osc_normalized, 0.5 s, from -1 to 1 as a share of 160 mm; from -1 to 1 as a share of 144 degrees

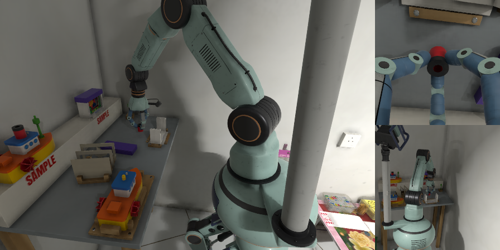R 409 -270 58, 1 0 -100, 38 93 0, 20, tips 0 -18 146, 17 9 146, -15 9 146. Base. Camera 111 515 495, 8 -88 -46, -99 -11 5

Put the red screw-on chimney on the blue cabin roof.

[-0.179, 0.785, 0.223, -0.003, -0.001, 0.256, 0.93, 0.000, 0.000, 0.000, 0.000, 0.000, 0.000, 0.000, 0.000, 0.000, 0.000, 0.000, 0.000]
